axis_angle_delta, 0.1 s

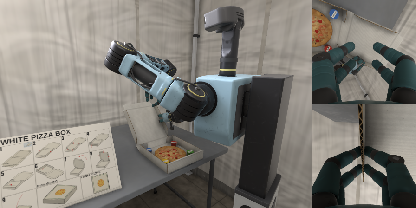R 609 -246 149, 92 -27 -29, 26 96 -7, 0, tips 19 -6 130, 19 6 130, -19 4 130, -19 -8 129. L 456 2 333, 56 -11 -82, 82 18 54, 29, tips 18 23 131, 19 -23 131, -19 -23 131, -19 23 131. Base. Camera -233 710 548, 67 -71 -23, -73 -68 1

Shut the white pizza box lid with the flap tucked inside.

right position: -3.5 0.8 1.9; rotation: -0.19 -0.98 -0.03 14.5; gripper: 0.0; thumb: 0.0 2.9 -2.0; index: 0.0 -3.8 -3.4; middle: 0.0 -3.7 -3.3; ring: 0.0 3.8 -3.1
left position: 0.9 -0.2 0.1; rotation: 0.38 0.31 -0.87 1.1; gripper: 3.0; thumb: 0.0 0.0 0.0; index: 0.0 0.0 0.0; middle: 0.0 0.0 0.0; ring: 0.0 0.0 0.0
base: 0.0 0.0 0.0
